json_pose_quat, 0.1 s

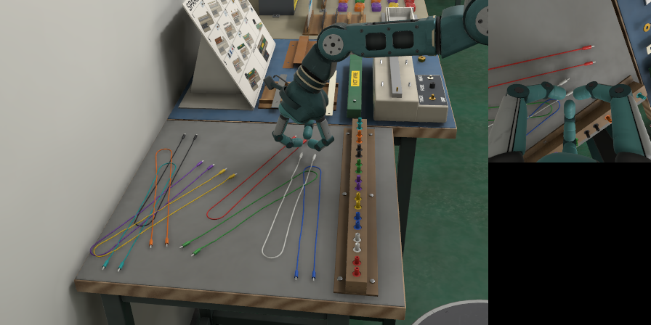R 487 -86 35, -3 -22 -97, -92 -39 11, 14, tips 0 -16 137, 13 8 136, -13 8 136. Base. Camera 411 978 677, 16 -83 -54, -99 -16 -6
{"arm": {"position": [0.487, -0.086, 0.035], "rotation": [0.100, 0.831, -0.544, 0.050], "gripper": 0.014, "thumb": [0.000, -0.016, 0.137], "index": [0.013, 0.008, 0.136], "middle": [-0.013, 0.008, 0.136]}, "base": [0.000, 0.000, 0.000]}

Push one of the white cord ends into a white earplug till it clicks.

{"arm": {"position": [0.490, -0.087, 0.026], "thumb": [0.000, -0.015, 0.137]}}
